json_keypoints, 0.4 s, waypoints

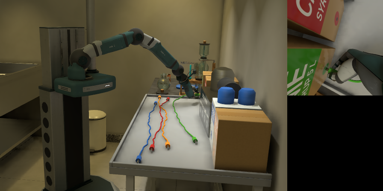R 367 705 53, 5 92 -38, 30 -38 -87, 7, tips 18 31 124, 15 61 125, 6 45 62. Base. Camera 1432 -1040 540, -64 73 -24, 75 66 2
{"arm": {"points": [361.0, 594.8, 98.8, 363.4, 710.4, 64.3, 371.5, 700.2, 41.0], "thumb": [17.7, 31.1, 124.3], "index": [15.5, 60.5, 125.5], "middle": [6.5, 45.0, 61.9]}, "base": [0.0, 0.0, 0.000]}

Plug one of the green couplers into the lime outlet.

{"arm": {"points": [363.4, 596.5, 99.7, 366.7, 710.9, 62.3, 372.8, 703.3, 44.8], "thumb": [20.2, 61.9, 111.2], "index": [21.9, 29.0, 110.0], "middle": [6.5, 45.0, 62.9]}}
